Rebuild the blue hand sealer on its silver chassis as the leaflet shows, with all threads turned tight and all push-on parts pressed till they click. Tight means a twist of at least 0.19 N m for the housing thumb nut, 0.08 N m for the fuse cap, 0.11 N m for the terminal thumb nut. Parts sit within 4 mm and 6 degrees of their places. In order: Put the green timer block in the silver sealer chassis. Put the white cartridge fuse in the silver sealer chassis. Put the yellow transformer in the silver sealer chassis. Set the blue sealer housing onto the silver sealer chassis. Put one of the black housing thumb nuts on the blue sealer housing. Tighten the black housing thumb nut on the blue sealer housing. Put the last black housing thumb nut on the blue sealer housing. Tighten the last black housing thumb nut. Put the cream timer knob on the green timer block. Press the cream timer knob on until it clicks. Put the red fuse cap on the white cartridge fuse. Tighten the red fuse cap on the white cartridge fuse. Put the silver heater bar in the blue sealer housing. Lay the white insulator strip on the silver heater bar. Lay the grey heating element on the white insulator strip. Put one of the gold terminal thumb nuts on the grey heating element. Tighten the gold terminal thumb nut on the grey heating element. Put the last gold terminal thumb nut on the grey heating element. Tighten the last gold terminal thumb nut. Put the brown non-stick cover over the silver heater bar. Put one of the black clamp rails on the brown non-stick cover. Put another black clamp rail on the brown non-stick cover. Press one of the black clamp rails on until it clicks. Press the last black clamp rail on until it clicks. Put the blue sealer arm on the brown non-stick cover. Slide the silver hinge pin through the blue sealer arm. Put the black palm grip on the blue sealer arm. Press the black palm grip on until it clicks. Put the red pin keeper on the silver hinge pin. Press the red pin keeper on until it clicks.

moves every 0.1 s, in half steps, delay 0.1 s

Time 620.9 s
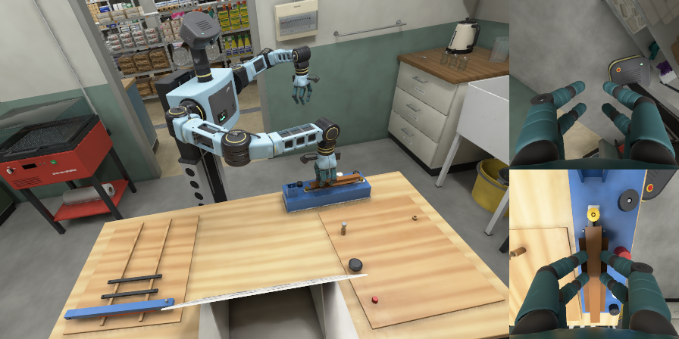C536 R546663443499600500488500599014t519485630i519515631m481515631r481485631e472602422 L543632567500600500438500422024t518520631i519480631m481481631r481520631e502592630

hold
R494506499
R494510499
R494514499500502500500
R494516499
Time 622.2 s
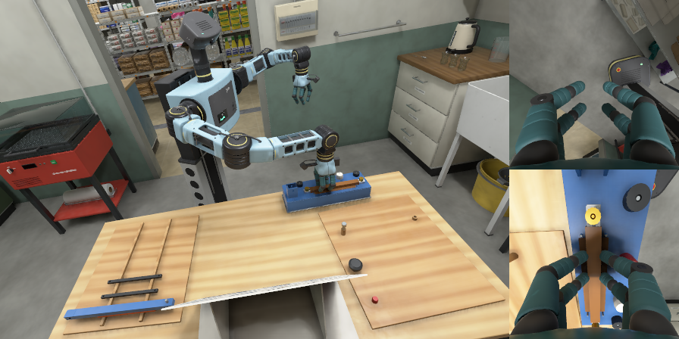C536 R545670442499600500489500599014t519485630i519515631m481515631r481485631e472605423 L543632567500600500438500422024t518520631i519480631m481481631r481520631e502592630

hold
Rt500508497i500485493m500485494r500514494
Rt500503499i500495498m500495498r500505498
Rt500499500i500501500m500501500r500499500
Rt500497500i500503500m500503500r500497500
R497496500t500496500i500504500m500504500r500496500
R497490500
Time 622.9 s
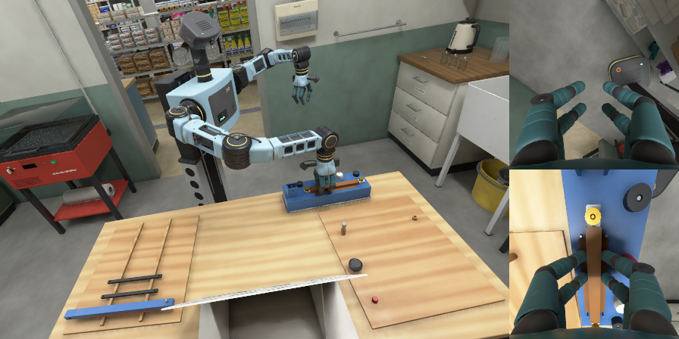C536 R545670442499600500489500599019t519482631i519517631m481518631r481483631e472606422 L543632567500600500438500422024t518520631i519480631m481481631r481520631e502592630

R497478500i500503500r500497500
R497468500t500499500m500502500
R497466500t500499500
R497468500i500501500r500499500
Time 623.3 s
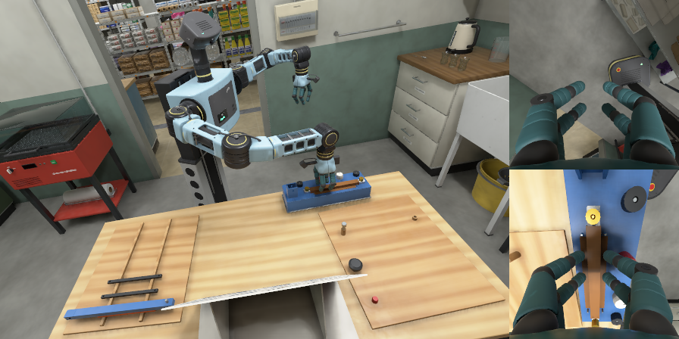C536 R545667443499600500489500599025t519480631i519521631m481521631r481479631e472605422 L543632567500600500438500422024t518520631i519480631m481481631r481520631e502592630

hold
R496488498
hold
hold
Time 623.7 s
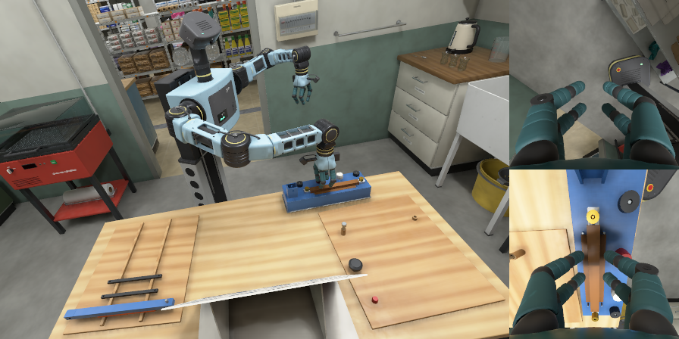C536 R545664443499600500489500599026t519479631i519521631m481521631r481479631e472603422 L543632567500600500438500422024t518520631i519480631m481481631r481520631e502592630

hold
Rt500499500m500501500
Rt500493502i500507502m500507502r500493502
Rt500479504i500521504m500521504r500479504
Rt500466502i500535502m500535502r500465502
Rt500465498i500537498m500537498r500463498
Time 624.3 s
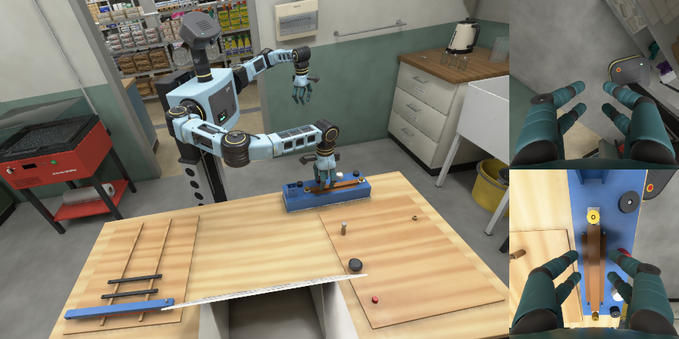C536 R545664442499600500489500599052t519465634i519533634m481533634r481467634e472603422 L543632567500600500438500422024t518520631i519480631m481481631r481520631e502592630

Rt500475496i500527496m500527496r500473496
hold
hold
Rt500499500
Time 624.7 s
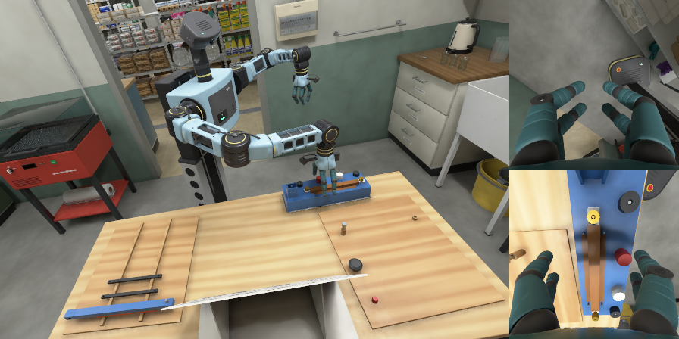C536 R545664442499600500489500599112t519435631i519564631m481564631r481436631e472603422 L543632567500600500438500422024t518520631i519480631m481481631r481520631e502592630

R496498498t500506500i500494500m500494500r500506500
R489496496t500513500i500488500m500488500r500512500
R477492490t500512500i500488500m500488500r500512500
R458486481t500512500i500489500m500489500r500511500
R438480471t500512498i500489500m500489500r500511500
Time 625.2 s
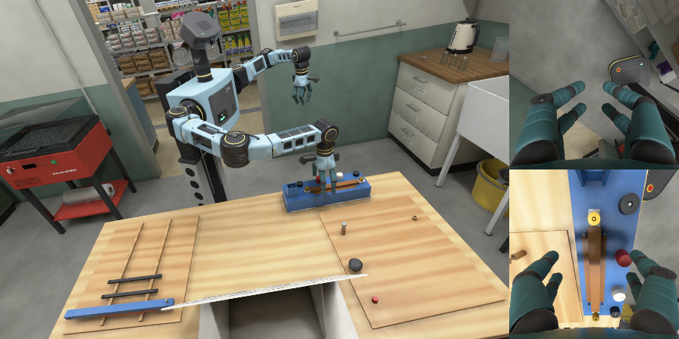C536 R544663442499600500489500599094t519445631i519555631m481556631r481445631e471603420 L543632567500600500438500422024t518520631i519480631m481481631r481520631e502592630

R416474458t500512492i500489495m500489495r500511495
R397468450t500514486i500489490m500489490r500511490
R381464442t500515483i500484483m500484483r500516483
R371460439501502502500t500512487i500485484m500485484r500515484
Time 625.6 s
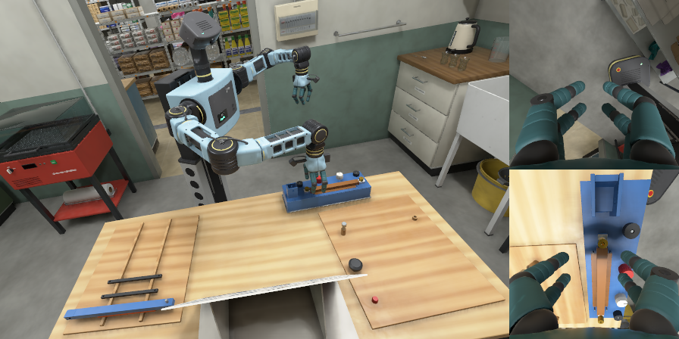C536 R534660437500600500489500599065t519461624i519542628m481542628r481458628e461601411 L543632567500600500438500422024t518520631i519480631m481481631r481520631e502592630

R367460437t500509492i500488488m500488488r500512488
R366460438t500509496i500491492m500491492r500509492
R366460438t500510498i500492496m500492496r500508496
R366460438i500491498m500491498r500509498
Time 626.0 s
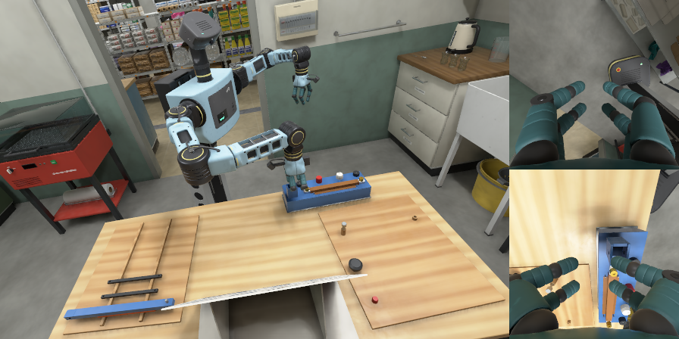C536 R514654427501600500490500599034t519476610i519526612m481527612r481474612e442599400 L543632567500600500438500422024t518520631i519480631m481481631r481520631e502592630

R367462437500502503500t500502499i500499499m500499499r500501499
R365466437t500508496i500491494m500491494r500509494
R365472437t500502499i500496498m500496498r500504498
R365478437t500506496i500489494m500489494r500511494
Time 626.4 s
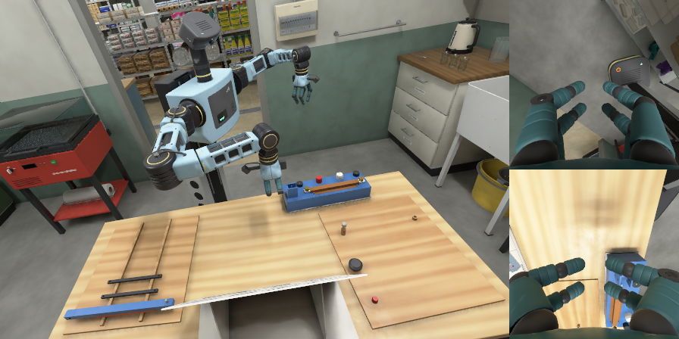C536 R494648417501600500491500600020t519484608i519520609m481520609r481480609e420596395 L543632567500600500438500422024t518520631i519480631m481481631r481520631e502592630

R365486437t500497502i500500502m500500502r500500502
R363490435
R362496436500502503500
R362498436e369492562
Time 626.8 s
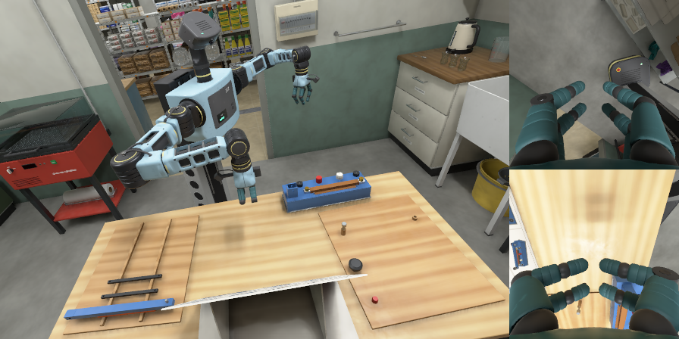C536 R474645407501600500491500600013t519485608i519515607m481515607r481486607e397594399 L543632567500600500438500422024t518520631i519480631m481481631r481520631e503592630

R362500436
R362500436501502502500
R362500436
R362502436
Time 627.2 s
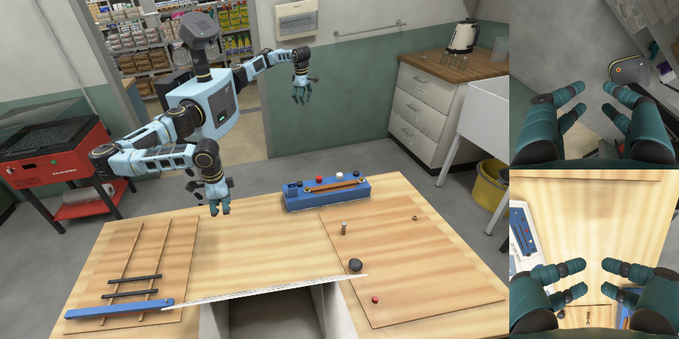C536 R453645397501600500492500600017t519484609i519516609m481516609r481484609e377592409 L543632567500600500438500422024t518520631i519480631m481481631r481520631e503592630

R362506436
R363512438500502503500e436496578
R366522438e449502569
R370532440e460504560
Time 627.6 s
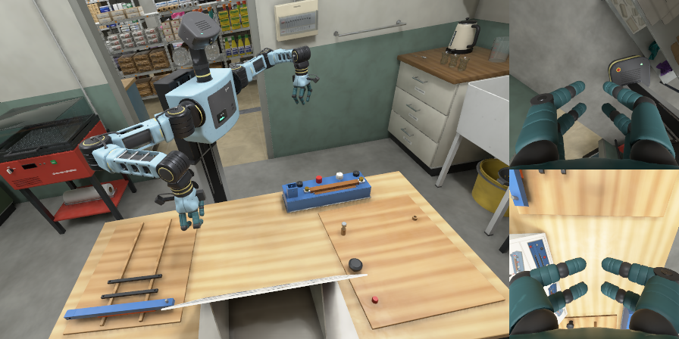C536 R432646387501600500492500600017t519483609i519516609m481516609r481484609e364591422 L543632567500600500438500422024t518520631i519480631m481481631r481520631e503592630

R377542443e467502553
R381552445e477504540
R386554448498502501500
R390556450
